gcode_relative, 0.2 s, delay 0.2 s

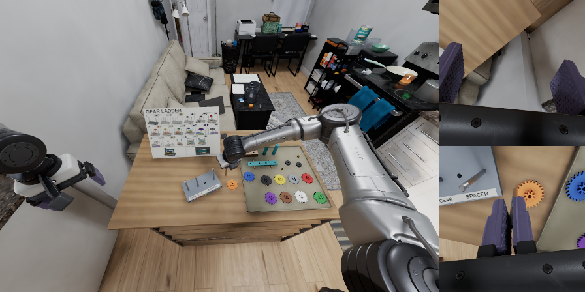R 485 -316 173, 25 -6 -97, -24 -97 0, 7. L 585 137 376, 0 0 -100, 0 100 0, 94. Base. Head -40 50. Camera 219 -49 752, 49 -41 -77, -64 -77 0

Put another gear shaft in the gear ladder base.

T1 G91 G1 X16.7 Y33.8 Z-15.8 A0.0 B0.0 C0.0 S0.0
